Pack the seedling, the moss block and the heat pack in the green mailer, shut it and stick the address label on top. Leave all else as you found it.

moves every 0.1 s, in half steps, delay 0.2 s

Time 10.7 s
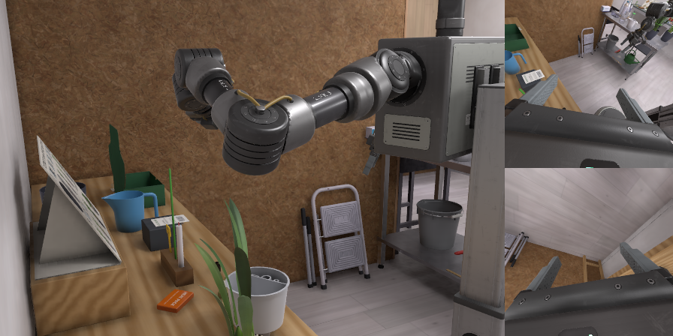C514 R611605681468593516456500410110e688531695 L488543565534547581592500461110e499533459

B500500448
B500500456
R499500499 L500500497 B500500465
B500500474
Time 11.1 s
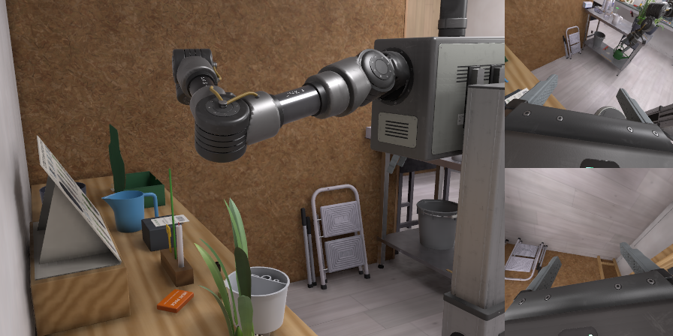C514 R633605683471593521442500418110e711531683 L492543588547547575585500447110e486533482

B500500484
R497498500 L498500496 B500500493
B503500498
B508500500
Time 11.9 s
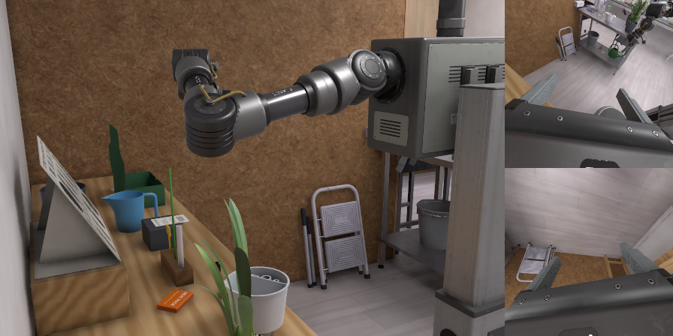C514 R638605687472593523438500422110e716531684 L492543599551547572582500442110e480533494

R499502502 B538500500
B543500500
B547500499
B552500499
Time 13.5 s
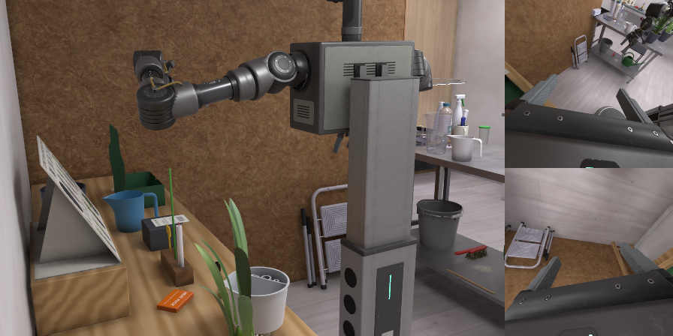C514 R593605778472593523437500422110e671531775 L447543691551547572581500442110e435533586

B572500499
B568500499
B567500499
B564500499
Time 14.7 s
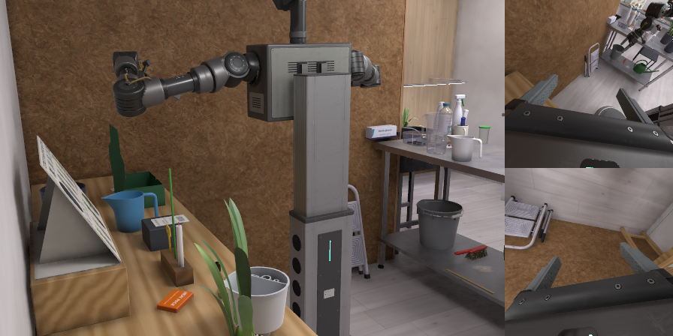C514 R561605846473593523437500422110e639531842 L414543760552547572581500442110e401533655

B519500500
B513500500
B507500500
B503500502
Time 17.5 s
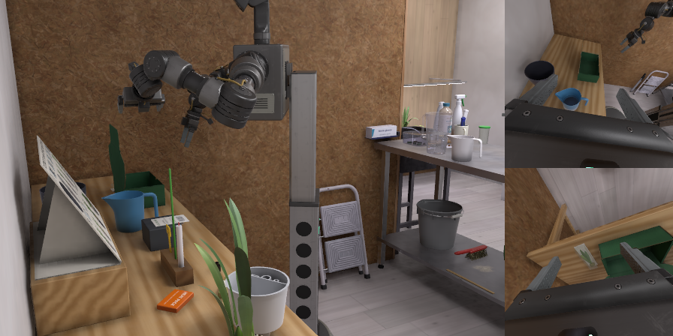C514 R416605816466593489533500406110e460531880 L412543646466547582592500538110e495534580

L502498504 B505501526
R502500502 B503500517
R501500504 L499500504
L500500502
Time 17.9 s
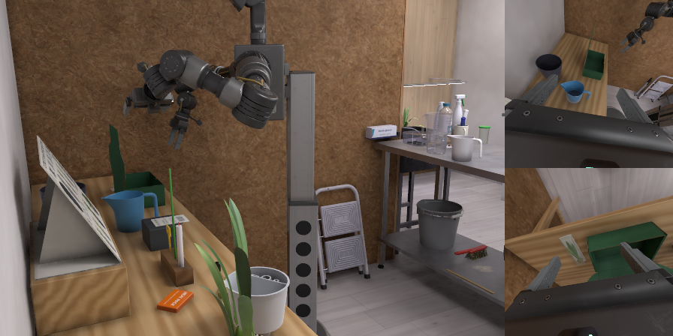C514 R407605807467593486540500409110e446531875 L418543638460547578589500546110e505534579

hold
R502500500
hold
hold
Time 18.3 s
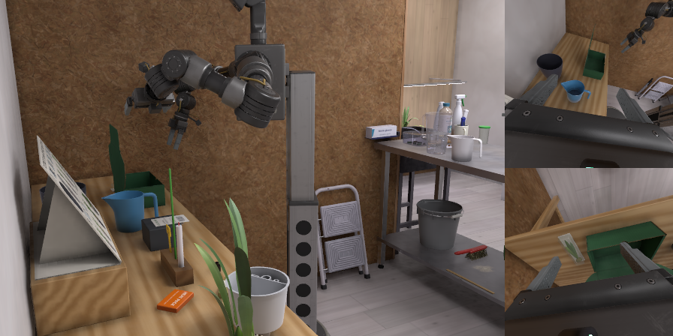C514 R407605807467593486541500409110e446531875 L418543638459547578589500546110e505534579

hold
hold
L523502494
L551504486500498500500
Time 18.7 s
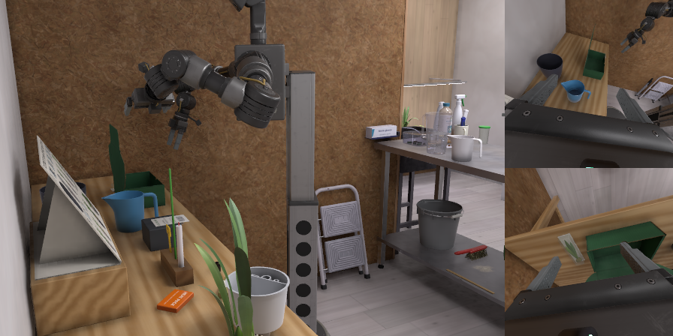C514 R407605807467593486541500409110e446531875 L418543638460547578589500546110e505533579

L575508475500492498500e562542516
L588510469501486494497e590534522
L588510467502476490500e601526528
L580510468502470488496e606518533
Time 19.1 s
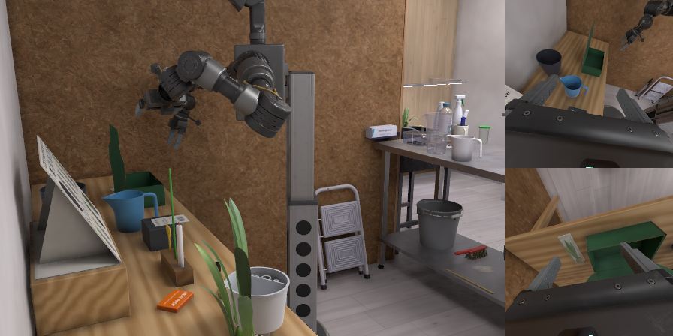C514 R407605807467593486541500409110e447531875 L431545633456547576586499551110e518542582

L569512470502466486500e606506537
L561514471502466486500e595504539
L558518467502466486500
L555520462502466488500
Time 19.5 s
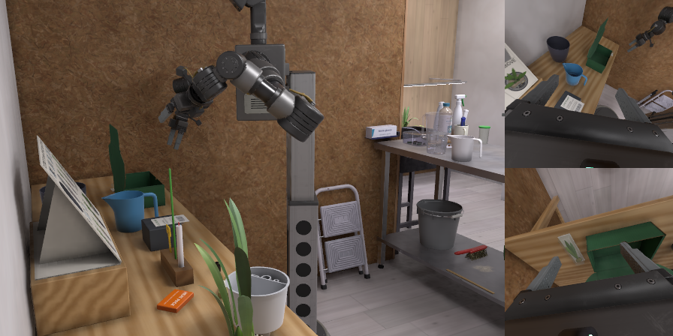C514 R407605807467593486541500409110e447531875 L447547626443551564570491570106e540545590

L551524457502466488497e580496547
L550528455502464486500e580484547
L548530455502464486500
L542532454502466488500
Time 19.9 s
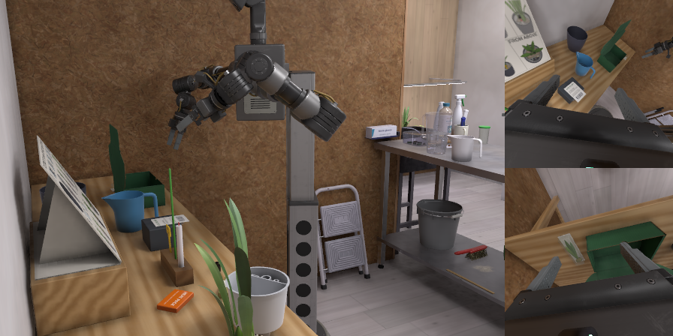C514 R407605807467593486541500409110e446531875 L458553617433556549549483586103e556545600

L536536449502466488500
L535540447502466486500
L531542444502464486497
L529544446500464486500e528496529
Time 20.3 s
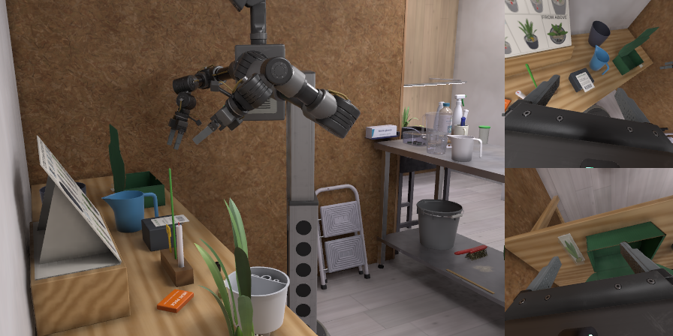C514 R407605807467593486541500409110e446531875 L467560606428561532524479595103e565547608

L529544446500464486500e525494524
R498502502 L527544446502466488500e519500521
R481508503 L523544443502464488500e510508516
R459516506500500500496 L521544443500464488500
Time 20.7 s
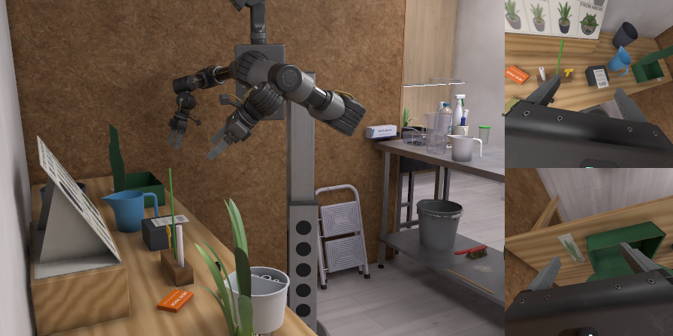C514 R407605807467593486541500409110e446531875 L473570594428568514496476597100e570547614

R438524508 L521548443502464486500
R422530510500500500494 L521550447502466486497
R415534513 L520550449500466486500
R413534513500498502500 L520550451500464488500
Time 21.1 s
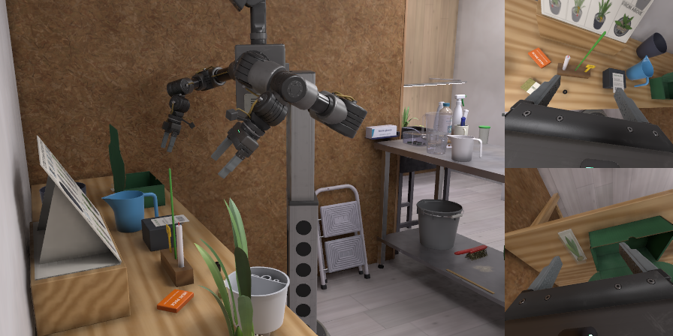C514 R395610809468594486541500409102e444534872 L478580582433575497469476592100e571549615

R413534513500496502500 L520550451502464488500
R413534513500494502496 L520552452502464488500
R411534512500494502500 L517556454502464486500
R411536512500496502500 L515560458502464486500
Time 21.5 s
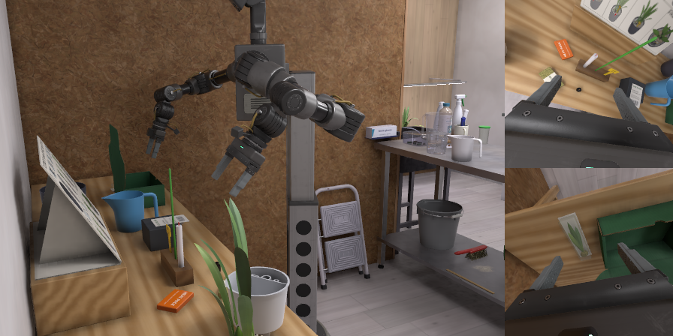C514 R376618812468593484543500410098e439538866 L482591572443580482444479580097e569552616

R419544512500496502500 L514562462500466486500
R434550508500496502500 L511562467500466488500
R461548506500496502500 L511564471502464488500
R483540503 L510566475502464486500
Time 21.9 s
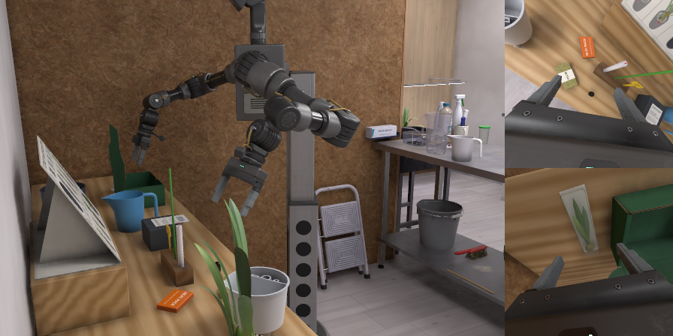C514 R359627814468593483546499411098e432542856 L485604563458585470424484563097e565556614

R498524502 L509566481502466486500e465532488
L506568485500466488500
L504568486500464488500
L502568488502464488500
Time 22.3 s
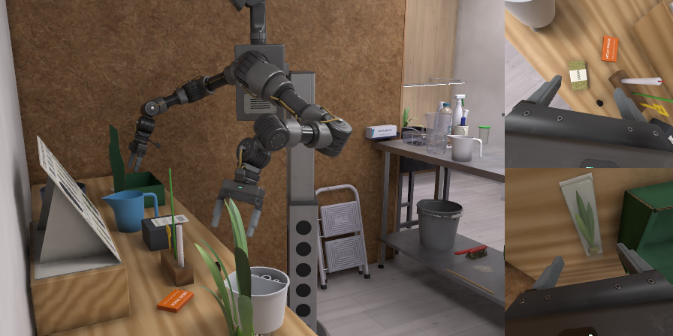C514 R357633814468593482547500412098e431545853 L487619559475589462409491540097e558563612

L502566490502468488500
L502566490502474490500
L502558490501484494500
L501548492
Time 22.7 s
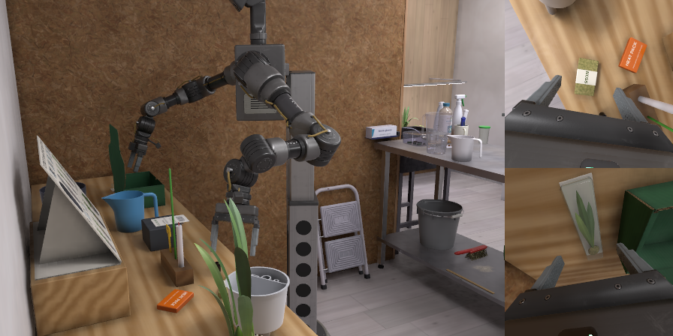C514 R357633814468593483547500412098e431545853 L487634556492591459402499518097e550569610

L501528496
L500510500
L500500500
hold
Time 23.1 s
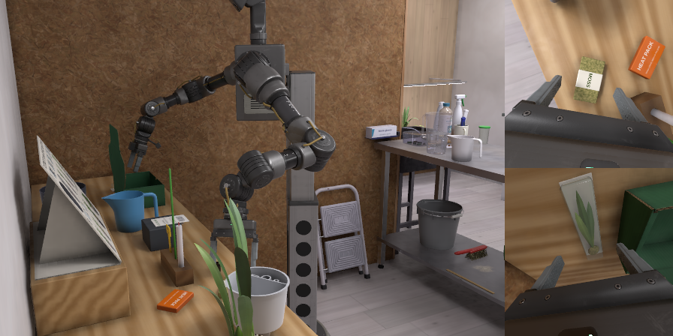C514 R357633814468593483547500412098e431545853 L487641555494591460401500515097e548572611

hold
hold
R507516497 L499520496
R511536494 L497540491
R505556493 L498546489
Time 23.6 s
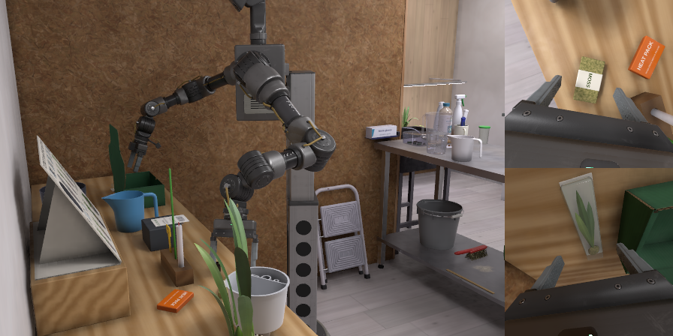C514 R358634814468593482547500412098e431546853 L487642554494591459401500515097e548572611

R495564491 L498540489
R493556495 L497532491e491514507
R494544497 L499526496
R494532497500500502500 L500514498
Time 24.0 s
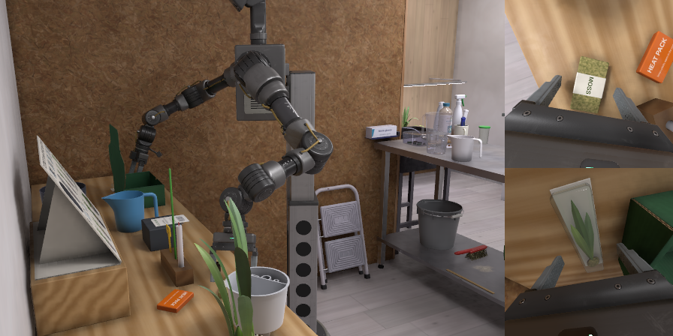C514 R358646813468593482547500412098e430553847 L486651552494591460401500515097e546575612

R496526499 L502504500
R498514500
hold
hold
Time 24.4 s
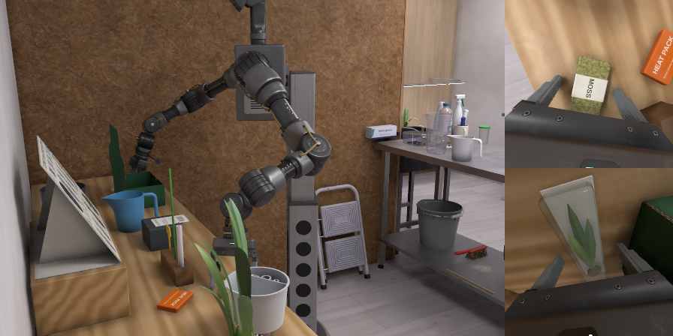C514 R357652812467593482547500412098e430556843 L486653552494591460401500515097e545575613

R500500500500500500460 L500500500500500498460
R500500500500500500460 L500500500500500498460
R500500500500500500460 L500500500500500500460
R500500500500500500460 L500500500500500500460
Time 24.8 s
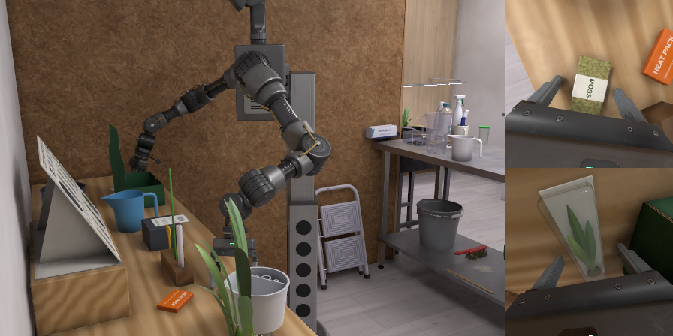C514 R357652812467593482547500412082e430556843 L486653552494591460401501515089e545575612

L500500500500500500465
hold
hold
hold
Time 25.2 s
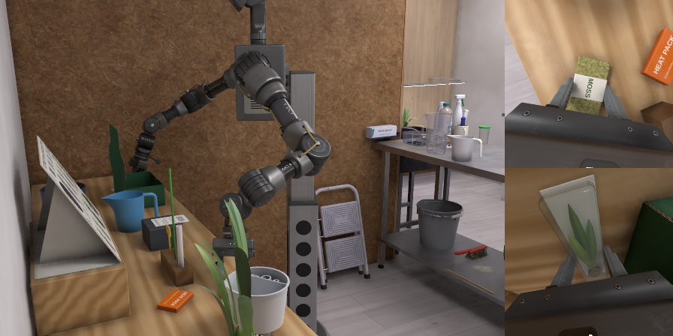C514 R357652812467593482547500412051e430556843 L486653552494591460401501515054e545575612

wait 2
R504476503 L499476504
R507454507500498500500 L500454510
R509448522500492500500 L504450525500508500500
R512456536500484500500 L506460537500516500500
R517462559500474500500 L506468552500526500500
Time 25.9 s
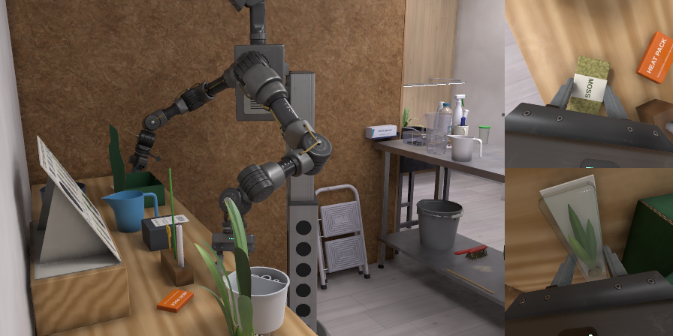C514 R358646813467593482548500413051e431551849 L486647553494591459401500516054e548573612

R521468574500468500500 L506474564500534500500e546484528
R523464583500464500500 L503476571500538500500e550484532
R525456575498462498500 L499476571502538500500e543482525
R524442554500462498500 L491474569502540500500
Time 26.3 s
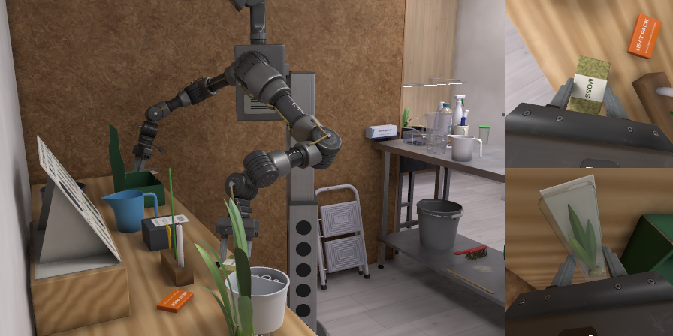C514 R361638826471593476565501424051e435544859 L487640565486591461407501536054e557570617

R524428526500462500500 L483474566502538500500
R522420491500462500500 L480474564502538500500e515502519
R518418464500462498500 L474472561500538500500e505510517
R517428444500462498500 L465468555500538500500e497496491
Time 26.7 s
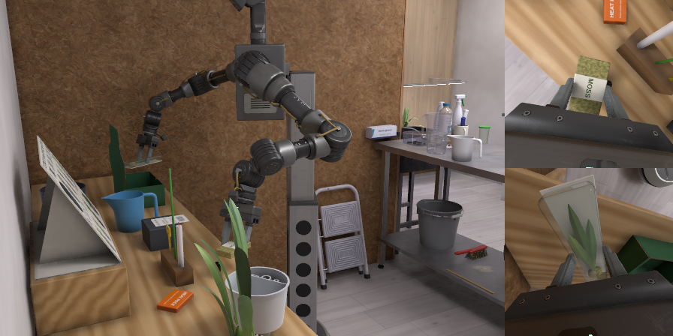C514 R367624836479593469584501445051e438533866 L485634580476591467421501561054e563567621

R515436430500462498500 L455466552502538500500
R516452422500464498500 L450468549502538500500
R518464414500462500500 L448468546502538500500e475468443
R521480408498462500500e469480465 L447468542502538500500e465464438
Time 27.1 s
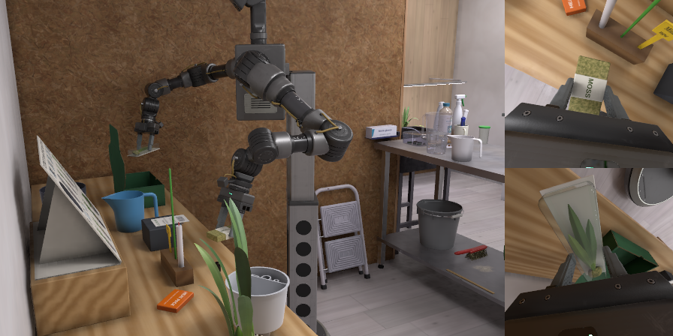C514 R370609824489593465596501471051e434524864 L477627592467591475441501581054e561565616

R521490408498462500500 L445466540500538500500
R521500408500462500500 L441464539500540500500
R521510408500462500500 L443466540502540500500
R520518410500464500500 L443470542502538500500
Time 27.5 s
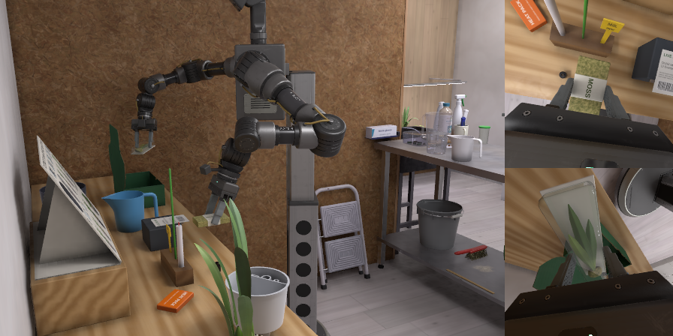C514 R375606804499593463600500499051e427522855 L466620602461591486467501594054e551558603

R520522410500464500500 L444474546500538500500e432468443
R520524410500462500500 L446474548500538500500e428464444
R520526414500464500500 L448474550502538500500e426468454
R519534416500476500500 L449478555502538500500
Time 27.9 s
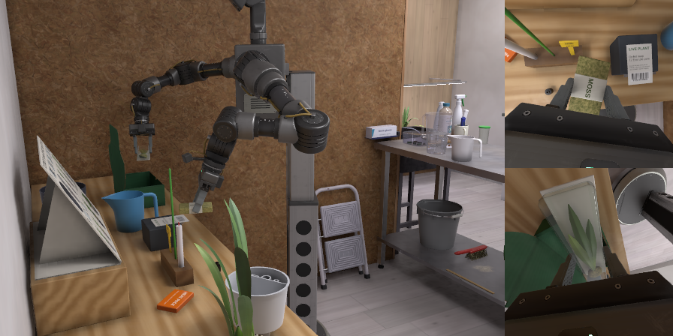C514 R379610785509593464596500526051e419524841 L454614611459591497495501600054e537552591

R516544422500488500500 L452482559500540500500
R511548443 L454484562500540500500
R507542467 L456486562502538500500
R504526486 L457488564502538500500
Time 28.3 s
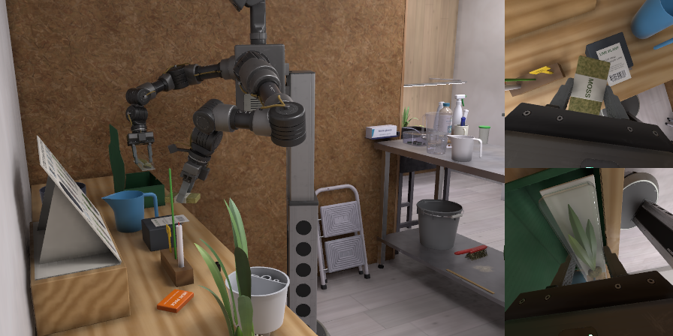C514 R383618767515593466591500541051e415529828 L443609623460591509524501597054e519545583

L459490566502538500500
L467492558502534500500
R500498500 L472494550502528502500e442520509
L475496545502524502500e457550516
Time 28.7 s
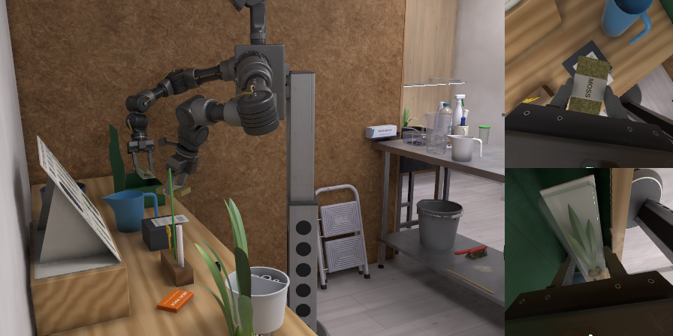C514 R383623765515593466591500541051e415532826 L434607636465592520550500587054e499536579

L480496539500522500500e453540515
L485496530500518500500e462520510
L491496517e481508505
L497498506e496502501
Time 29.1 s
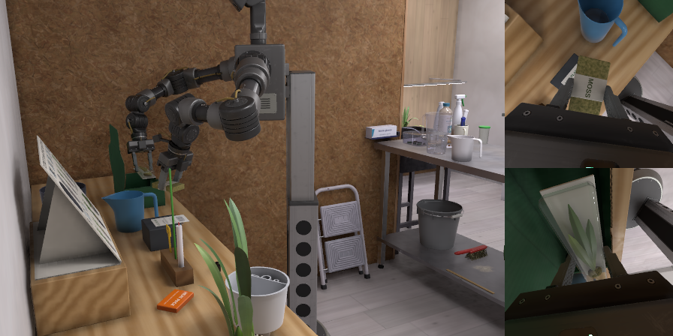C514 R383622764515593466591500541051e415532826 L430606645468591526564500577054e490544582

Le498498502
hold
hold
R492518497
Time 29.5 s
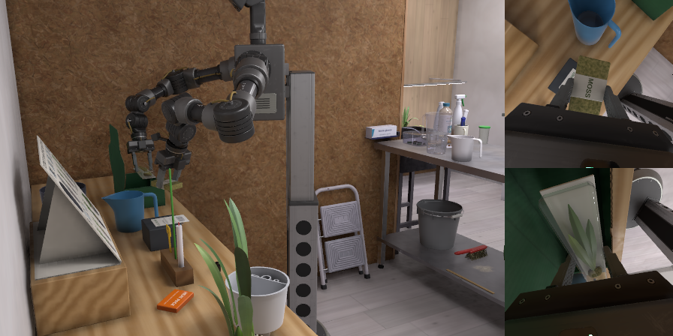C514 R383622764515593466591500541051e415532826 L429606646469591527566500575054e490544582

R486540496
R483554493
R479560491
R481560491 L500500500
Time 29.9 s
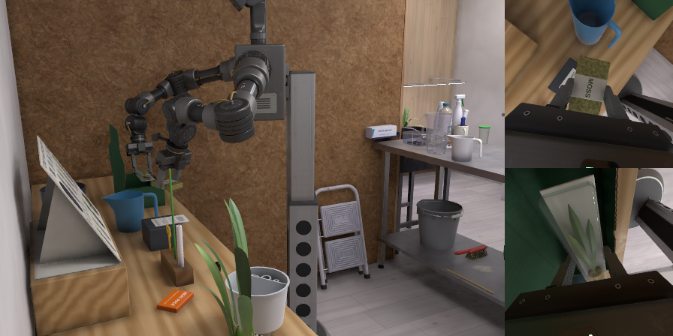C514 R381628764515593466591500541051e414536821 L429606646469591527566500575054e490544582

R485560494
R488554496
R492546497
R496540499
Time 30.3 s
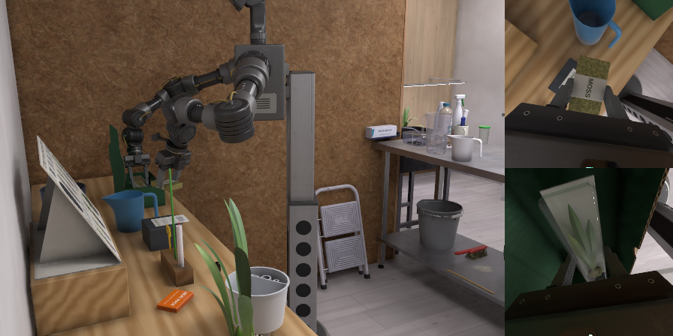C514 R378641762516593466591500541051e415544810 L429606646469591527566500575054e490544582

R498534500
R500526500
R500518500
R500510502
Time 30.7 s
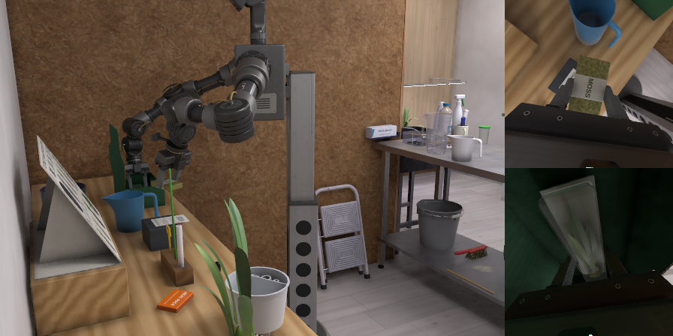C514 R377649762515593466591500541051e416549803 L429606646469591527566500575054e490544582

R500504500500500500519
hold
hold
hold
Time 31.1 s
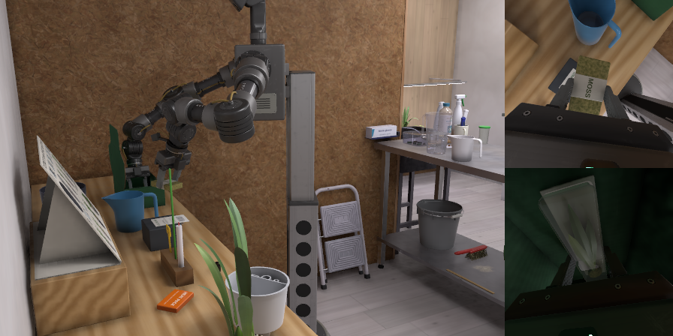C514 R377651762515593466591500541052e417550802 L429606646469591527566500575054e490544582

hold
hold
R502476500 L492502525500504500500e472518510
R502452500e485456542 L482504552500508500500e440534523
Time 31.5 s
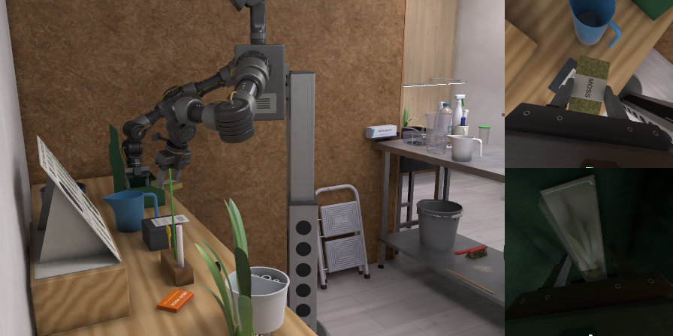C514 R377651762515593466591500541070e417550802 L429606646469591527566500575054e490544582

R501434504e484444552 L469506578500512500500e409546540
R507428507500500500497 L463508593500516500500e393540552
R515418510498502498500 L459508603500516500500e383532561
R520412515499506496500 L459506603500516500500e383518564
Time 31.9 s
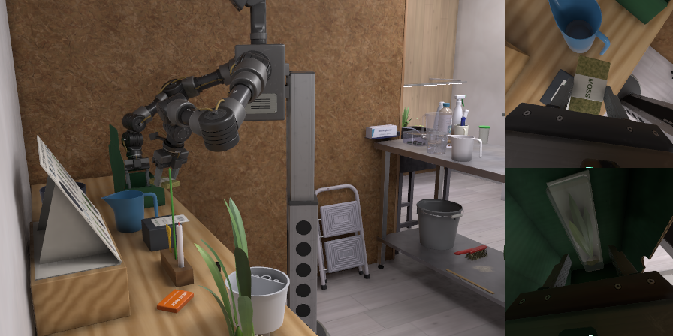C514 R378638762514593467591501541070e414540813 L423608661471591530572500569054e473553590

R518422525499518492487 L461508603500516500500e388506569
R517442533498528488483 L462508601500516500500e396494571
R514452541498534486500 L461508603500516500500e399484573
R511458544498536486500 L459508605500516500500e403476578
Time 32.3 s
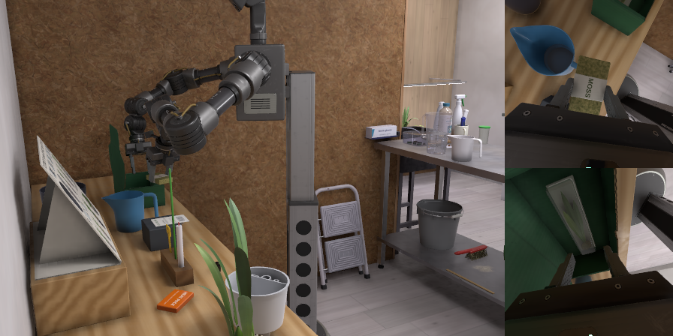C514 R381622767514592464595497529050e415531828 L414610683475591533580500560054e449555604

R507460546496536485500 L459506605500516500500e410470581
R507462548497536483500 L461506603500516500500e420468583
R506462550499534484500 L462508601500516500500e434482587
R506462550499534484500 L462508601500516500500
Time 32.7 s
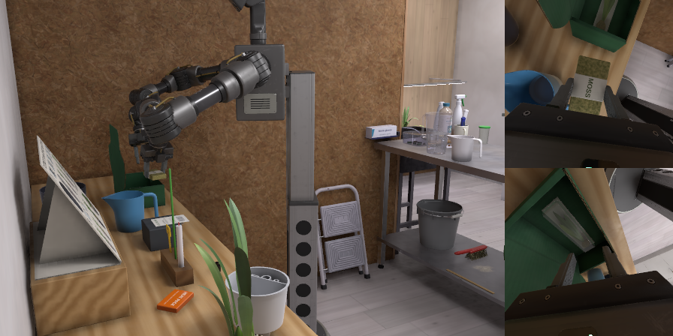C514 R383613777514590458599486503050e420528841 L405612706480591535586500550054e429549622

R504466549499534484500 L462508601502512500500
R504468551499534484500 L460508601502508502500
R502468553497534483500 L459510603500506502500
R501468555497534481500 L460512601
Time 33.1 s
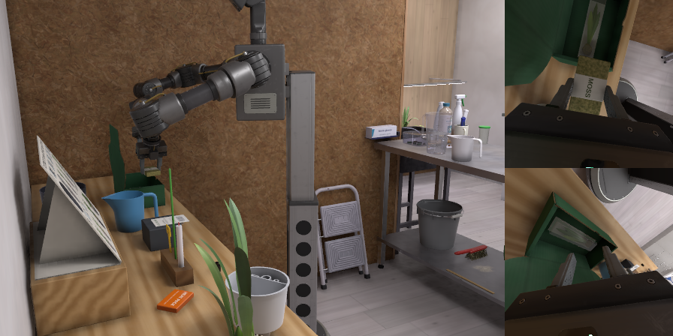C514 R384606788513588454594474478050e425526852 L397614728483591537591500542054e419549643

R501468555497534481500 L462518597
R502468551499532482500 L466526586502498500500
R502468549499532482500 L476536561
R503472547499528484500 L487538532
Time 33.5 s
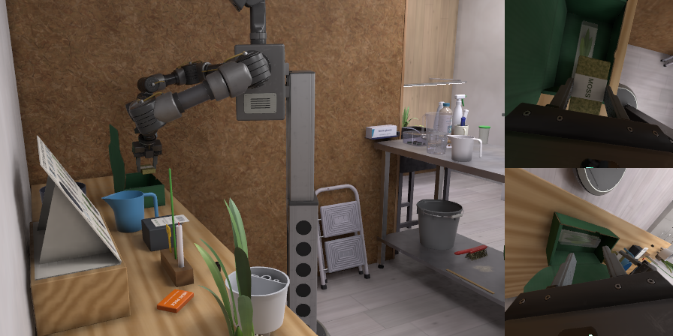C514 R384599800512585449581462456050e430524860 L389618749484592537591500541054e415550664

R502476539498524486500 L494526513
R500482524498516489500 L500508502
R500490512499508494500
hold
